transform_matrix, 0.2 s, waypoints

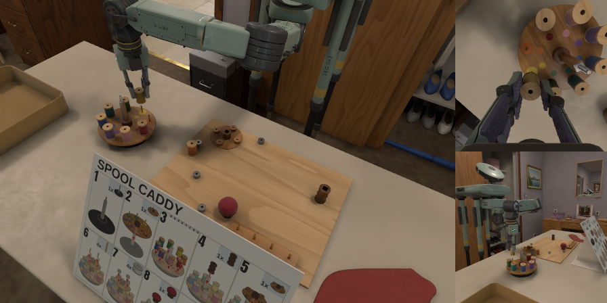R 626 -288 119, -1 0 -100, 83 -56 -1, 26. Base. Camera 1168 325 709, -60 -32 -73, -52 85 5
matrix: 0.559 0.829 -0.008 0.626 0.829 -0.559 0.001 -0.288 -0.004 -0.007 -1.000 0.119; gripper: 0.026
base: 0.000 0.000 0.000

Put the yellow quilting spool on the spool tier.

matrix: 0.559 0.829 -0.003 0.628 0.829 -0.559 -0.005 -0.291 -0.006 0.000 -1.000 0.112; gripper: 0.019
